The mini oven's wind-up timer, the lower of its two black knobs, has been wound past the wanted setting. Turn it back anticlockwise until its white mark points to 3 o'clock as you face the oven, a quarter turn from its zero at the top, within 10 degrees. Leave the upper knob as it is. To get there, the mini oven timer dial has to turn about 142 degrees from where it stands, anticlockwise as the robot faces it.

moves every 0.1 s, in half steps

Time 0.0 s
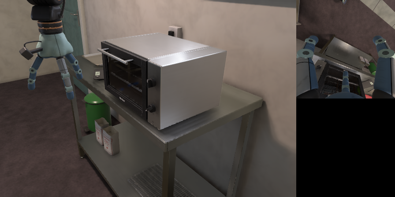C526 R441568409500600500443500582142t500418647i571541647m429541647e423494326

Rt500501500i499500500m501500500
R506506504502500495500t500512500i490494500m510494500
R514514509503502487500
R521522514502502479500t500510499i491495499m509495499
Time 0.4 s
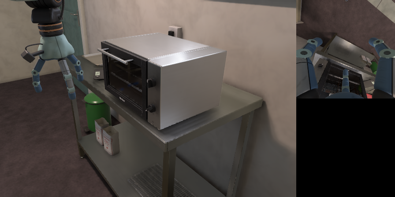C526 R443570411506600501444503583125t500429647i561535647m439535647e422494326

R533532521505502470500t500507499i491495499m509495499
R540536525509504464500t500506500i490495500m510495500
R542536525509502461500t500505500i490494500m510494500
R544538525508500462500t500506500i489494500m511494500
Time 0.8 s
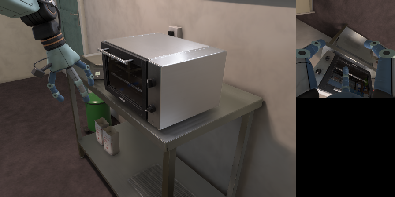C526 R453577416532595506447513584103t500437647i550529647m450529647e421496329

R546538524509500461500t500507500i490494500m510494500
R546536524510500463500t500508500i490494500m510494500
R543536523510498463500t500509500i496497500m504497500
R545538522512496462500t500509500i496497500m504497500
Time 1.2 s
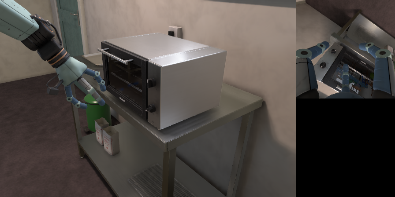C526 R462584421554584511451520585083t500446646i540523647m460523647e421498334

R546536519512494462500t500509500i497498500m503498500
R545534517511494465500t500504500
R546534515511494465500t500505500
R546534515513492464500t500503500i496498500m504498500
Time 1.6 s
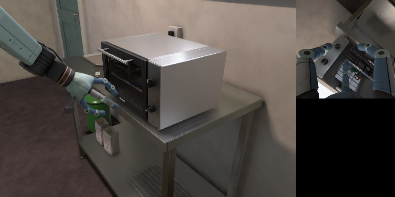C526 R474592426575562522454526585072t500455647i538522647m462522647e422502341

R545534513513490464500t500510498i487493497m513493497
R543532509514490466500t500504499i495497499m505497499
R542530508514490466500t500499500i504502500m496502500
R542532503517488467500
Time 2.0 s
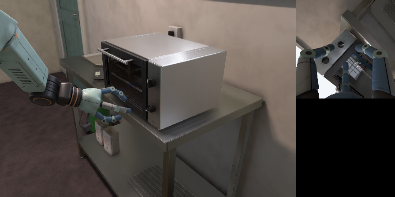C526 R484598428586538534454529584064t500458646i534519646m466519646e425509349

R539530502518484468500m495503501
R538528499518482468500t500499501
R534526496517482471500
R529522494517482476500
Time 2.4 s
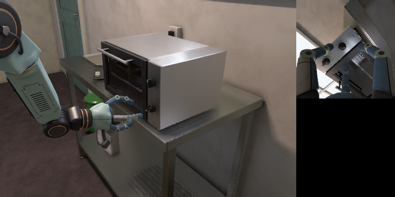C526 R492603429586514548450529582070t500457647i537521646m463521646e431518356

R521518493517484480500
R516516492515486486500
R510512493511490490500
R506506495506494495500
